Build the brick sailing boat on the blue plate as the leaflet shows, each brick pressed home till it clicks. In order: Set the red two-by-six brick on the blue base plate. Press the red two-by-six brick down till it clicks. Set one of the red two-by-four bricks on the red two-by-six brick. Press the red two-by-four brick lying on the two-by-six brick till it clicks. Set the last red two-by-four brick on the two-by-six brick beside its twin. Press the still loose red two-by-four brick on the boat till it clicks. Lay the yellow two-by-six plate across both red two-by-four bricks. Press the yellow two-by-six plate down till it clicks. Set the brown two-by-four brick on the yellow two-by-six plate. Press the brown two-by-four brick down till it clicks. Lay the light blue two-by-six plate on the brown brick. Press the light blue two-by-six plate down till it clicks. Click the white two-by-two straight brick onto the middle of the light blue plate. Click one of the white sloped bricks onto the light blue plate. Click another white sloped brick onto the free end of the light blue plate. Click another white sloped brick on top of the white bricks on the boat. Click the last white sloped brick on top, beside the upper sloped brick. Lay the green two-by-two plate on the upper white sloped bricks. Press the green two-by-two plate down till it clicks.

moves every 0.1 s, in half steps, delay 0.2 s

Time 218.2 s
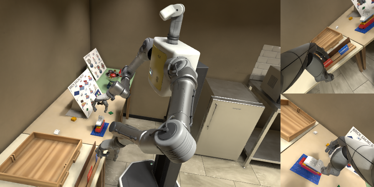C528 R447690527498600500401498514063t512511634i525590635m507590635r489543570e488649610 L479695424500600500598500478058t513486634i525413636m506412635r489456571e538594355

R406524468500504500500e453496456
R404536472498504499500e458496459
R409544476e462496460
R409546476499502502500e464496457
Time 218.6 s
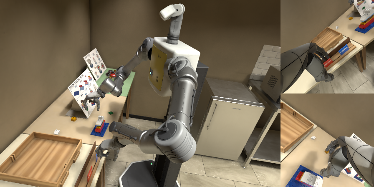C528 R430690521500600501402499517068t512509634i525593635m507593635r489543571e478648601 L478695424500600500598500478058t512486634i525413636m506412635r489456571e538594355

R409548476498502504500e464496452
R410548474e464494448
R409548476499502502500e465494444
R409550476499502502500e465494437
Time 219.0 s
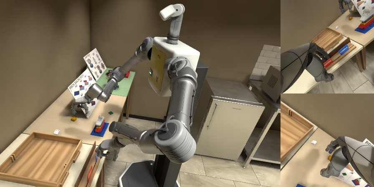C528 R410700516500600500402500520068t512508634i525593635m507593635r489543571e470647591 L479695424500600500598500478058t512486634i525413636m506412635r489456571e538594355

R411548477e466492434
R415546477498502504500e468490430
R424540482
R434536484499502502500
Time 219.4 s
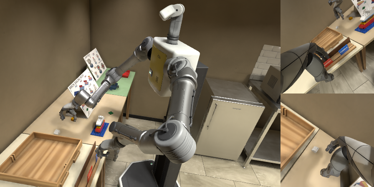C528 R391710510501600501402501521068t512508634i525593635m507593635r489543571e463645577 L478695424500600500598500478058t512486634i525413636m506412635r489456571e538594355

R446530486
R458522490498502504500
R478512495
R493502501
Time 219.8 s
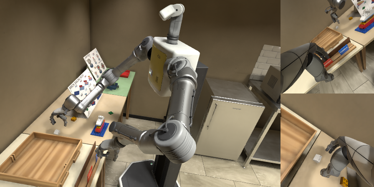C528 R378717506501600501402501522068t512508634i525593635m507593635r489543571e459644565 L478695424500600500598500478058t512486634i525413636m506412635r489456571e538594355

hold
hold
hold
R501522498500500500500t500503500i500498500m500498500
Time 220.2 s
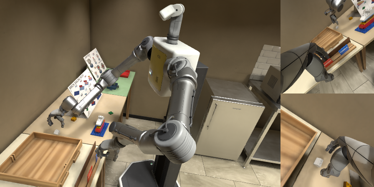C528 R376718506500600500403500523068t512508634i525593635m507593635r489543571e459643564 L479695424500600500598500478058t512486634i525413636m506412635r489456571e539594355

R499542493501500498500t501506500i500495500m500495500
R500550496t501509500i500491500m500492500
R501544498t502511500i500490500m500490500
R501536503t502511500i500489500m500489500
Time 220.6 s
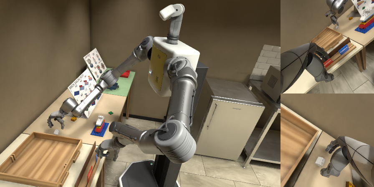C528 R376724504501600500403501523061t512512634i525590635m507590635r489543571e460645558 L479695424500600500598500478058t512486634i525413636m506412635r489456571e538594355

R501526503t502510500i500489500m500489500
R504514502t501509500i500489500m500489500
Rt501508501i500490500m500489500
Rt501508501i500495500m500495500
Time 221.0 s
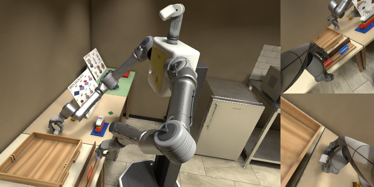C528 R376732504501600500403500523035t514525634i525576635m507576635r489543571e462646553 L479695424500600500598500478058t512486634i525413636m506412635r489456571e538594355

R501498503t500504499i500497499m500498499
Rt502519494i499491497m499492496r500500498
Rt503532487i498484494m499485493r500500497
Rt504535486i498483494m499484493r500500497
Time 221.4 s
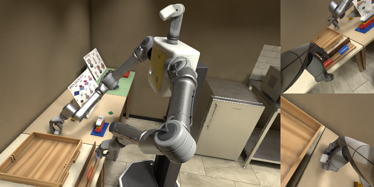C528 R376732504500600500403500523028t515527635i526571636m507572636r489543571e462646553 L479695424500600500598500478058t512486634i525413636m506412635r489456571e538594355

Rt504536485i497480493m499481492r500500497
Rt504536485r500500497
Rt504536485r500500497
Rt504536485r500501497
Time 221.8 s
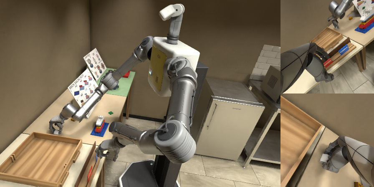C528 R376732504500600500403500523025t515530634i526571635m507571635r489543568e462646553 L478695424500600500598500478058t512486634i525413636m506412635r489456571e538594355

Rt504536485r500501497
R504488502t504536485r500501497
R505468503t504535485r500501497e490492524
R517450506t503535486
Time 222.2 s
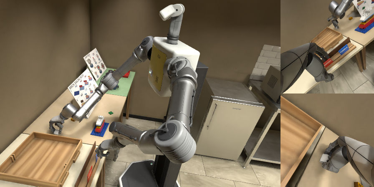C528 R376732504500600500403500523025t515530634i525571635m507571635r489544563e462646554 L479695424500600500598500478058t512486634i525413636m506412635r489456571e538594355

R535440511500498500500t503535486r500501499
R562440516t503536485r500501499
R584442520t503535486
R598448523501498498500t503535486e529512580
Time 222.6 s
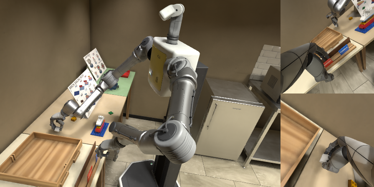C528 R380722505500600500402500522025t515529634i525571635m507571635r489546561e462646568 L478695424500600500598500478058t512486634i525413636m506412635r489456571e539594355

R602450525501496498500t503535486e531510576
R604454526t503535486m499482493e534510566
R606456525499498497500t503535486i498480494e537510559
R606454525t503535486
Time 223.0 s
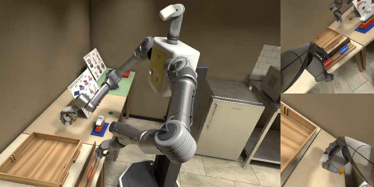C528 R400711510499600500402499520025t515529634i525571635m506571635r489546560e469649584 L479695424500600500598500478058t512486634i525413636m506412635r489456571e538594355

R605454524502496496500t503534486
R606456525t502533487i497481494e537508541
R606456525t502532488i497482494m500483493e537508537
R605462522501498498500t502531488i497483494m500484493e539510533
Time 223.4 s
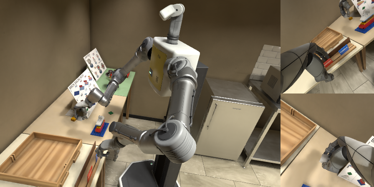C528 R419702514499600500402499519025t515529634i526570636m506571635r489546560e476651593 L479695424500600500598500478058t512486634i525413636m506412635r489456571e538594355

R605472524501496498500t502530489m500485494e543512531
R588498520t502530490i498484495e542512523
R558532514t502530490e536512514
R531552509t502530490e526508506
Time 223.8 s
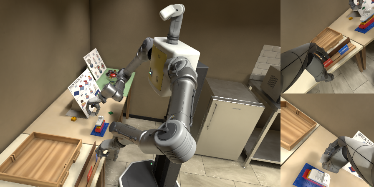C528 R442694519499600500401500516026t515529634i525570636m507571635r489546560e487653602 L479695424500600500598500478058t512486634i525413636m506412635r489456571e538594355

R513550505t502530489m499486494
R505534503t502530489
Rt502530489
R502502501t502530489
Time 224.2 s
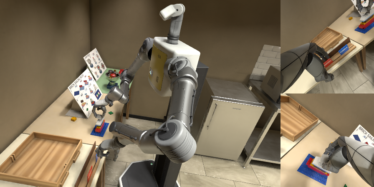C528 R448704521500600501401500516026t515529634i526570636m507571635r489546560e492655603 L478695424500600500598500478058t512486634i525413636m506412635r489456571e538594355

Rt502530489
Rt502530489
R501502503t502530489
R501506507500502500500t502530489
R502508510499504502500t502530489
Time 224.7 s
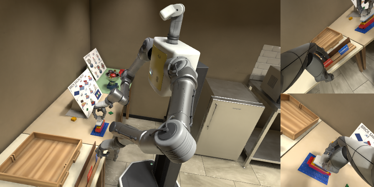C528 R448705521500600500401500516026t515529634i526570636m507571635r489546560e492655603 L479695424500600500598500478058t512486634i525413636m506412635r489456571e538594355

R503506508t502530489
R503504504t502530489
R501506503t502530489
Rt502530489
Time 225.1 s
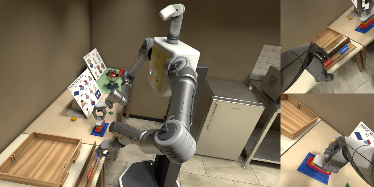C528 R448706522500600500402500518026t515529634i526570636m507571635r489546560e493655604 L479695424500600500598500478058t512486634i525413636m506412635r489456571e538594355

R502502501t502530489
Rt502530489
Rt502530489
Rt502530489
R502504501t502530489
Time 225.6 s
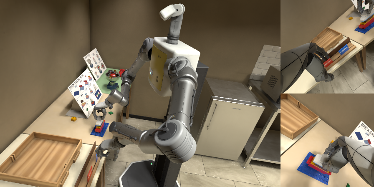C528 R448707522500600500402500518026t515529634i526570636m507571635r489546560e493655604 L479695424500600500598500478058t512486634i525413636m506412635r489456571e538594355

R502508501t502530489
R504512502t501530490
R503518504t502530489
R501518503t502530489m499485494
Rt502531489
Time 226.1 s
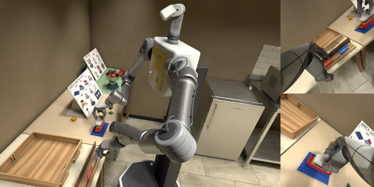C528 R448708522499600500402499518026t515529634i526570636m507571635r489546560e493655604 L479695424500600500598500478058t512486634i525413636m506412635r489456571e538594355

Rt503533488i497483494m499484494
Rt504535487i497482494m499483493
Rt504536487
R504510502t502519495i499491497m500491497
R502504501500500500500t500500499i501500500m501500500
R502500501t500499500i500501500m500501500
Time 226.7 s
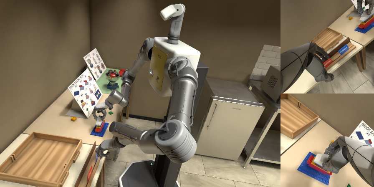C528 R448708522499600500402499518026t515528634i525570635m507570635r489546560e494656604 L479695424500600500598500478058t512486634i525413636m506412635r489456571e538594355

R502498501
Rt500501500i500501500m499501500
R504496502t500500499i500501500m500501500
R502486501t499496500i500505500m500505500r500500501e490494502
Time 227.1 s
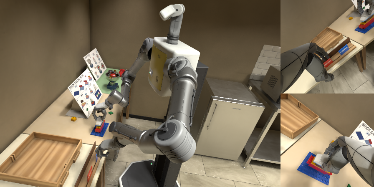C528 R448708522500600500402500518030t514526634i525571636m507572635r489546560e494656604 L478695424500600500598500478058t512486634i525413636m506412635r489456571e538594355

R501472503t499492500i500511500m500509500r500498505e486492502
R501456503t498491501i500512500m500511500r500499506
R501444503t498491500i500511500m500511500r500499506
R502448501t498491500i500510500m500511500r500499506
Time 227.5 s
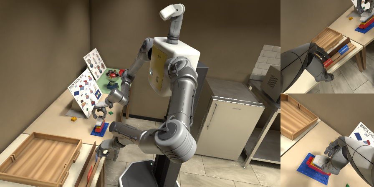C528 R448703522499600500402499518046t513519634i525581636m506581635r489545564e492655604 L479695424500600500598500478058t512486634i525413636m506412635r489456571e538594355

R502472501t498490500i500510500m500511500r500499505
Rt498489500i500511500m500511500
Rt498489500i500511500m500511500
Rt498489500i500511500m500511500
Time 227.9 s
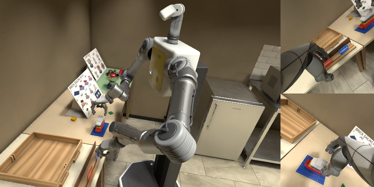C528 R448696522499600500402499518067t512509634i526592636m507593635r489544570e491654604 L479695424500600500598500478058t512486634i525413636m506412635r489456571e538594355

Rt498490500i500510500m500510500
Ri499507500m500504500
Rt500496500i497504500m499482496
Rt500497499i494503499m499451477
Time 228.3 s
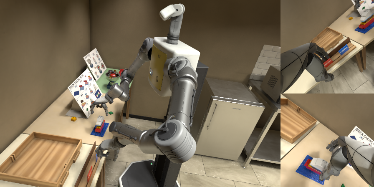C528 R448697522499600500402499518097t509494634i525608636m507606635r489544571e491654604 L479695424500600500598500478058t512486634i525413636m506412635r489456571e538594355

Rt500497499i493503499m500447460
Rt500497499i494503499m500464456
Ri498502499m501487471
Ri499500500m501496487
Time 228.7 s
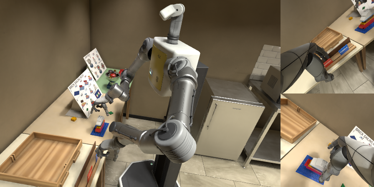C528 R448697522499600500402499518074t509491633i518612634m506550597r489544571e491654604 L479695424500600500598500478058t512486634i525413636m506412635r489456571e538594355

Ri499501500m501499493
Rt501503501i499500500m500500495
R504504511500504500500t501507501i499495501
R507508526499510502500t502510501i500492501
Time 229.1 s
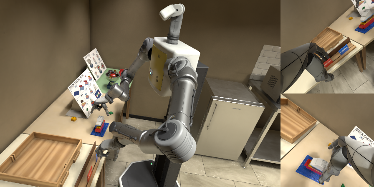C528 R448697522499600500402499518073t509490633i517611635m507547583r489544571e491654604 L479695424500600500598500478058t513486634i525413636m506412635r489456571e538594355

R511516544499514502500t502511500i500490500e520496526
R516522557500516500500t502510500i500490500e528492537
R520530571500518500500t502510497i500490498e539490542
R523534583500522500500t502510493i500490494e549486549
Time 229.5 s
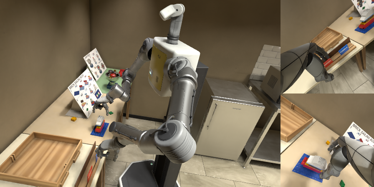C528 R449699528499600500403499525056t511502634i517601636m506547581r489544571e494654607 L479695424500600500598500478058t512486634i525413636m506412635r489456571e538594355

R525538589500524500500t503511491i500489491e552482553
R525538593500524500500t503510491i500490490e550478552
R525540593500524500500t501504495i500496495e551476550
R524540595502524501500t501501497i500496497e550474548
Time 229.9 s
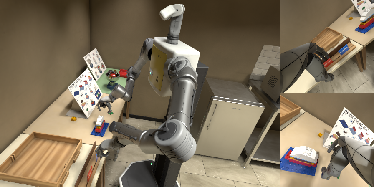C528 R454706544499600499408499540035t514516626i517586628m506547581r489544571e504651617 L479695424500600500598500478058t512486634i525413636m506412635r489456571e538594355

R525538593502522501500t500500499e546474541 L502498501
R525536591500522500500e544474538
R524534582500522500500t500503500e537476532
R519530573500520500500t500502501i501497499m500500499
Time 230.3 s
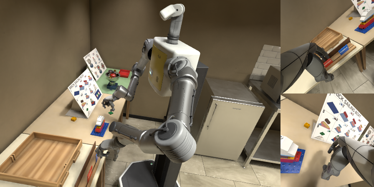C528 R458715564499600500416499554030t514518622i517581624m506547581r489544571e514646628 L479695424500600500598500478058t512486634i525413636m506412635r489456571e538594355

R516524557503516499500t500499501i500500499
R511516544502516501500t500499500i500499500
R509510527500512500500t500501499i499502500
Rm500500501
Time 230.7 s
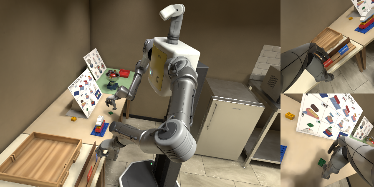C528 R462721579500600500425500566028t514519623i517580623m506547580r489544571e522641634 L479695424500600500598500478058t512486634i525413636m506412635r489456571e538594355

hold
hold
hold
hold
R501498498
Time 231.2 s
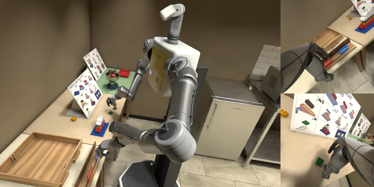C528 R462722580500600500427500568027t515521622i517581623m506547581r489544571e523641634 L479695424500600500598500478058t512486634i525413636m506412635r489456571e538594355

hold
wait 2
R499520497
R496542494
R498550495e493522478
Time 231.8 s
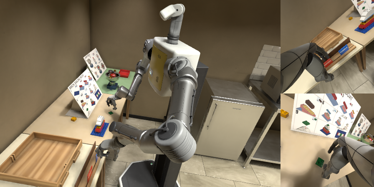C528 R462722580500600500427500568027t515521622i517581623m506547581r489544571e523642633 L479695424500600500598500478058t512486634i525413636m506412635r489456571e538594355

R501546498e493516483
R500536500
R502526501
R501512503
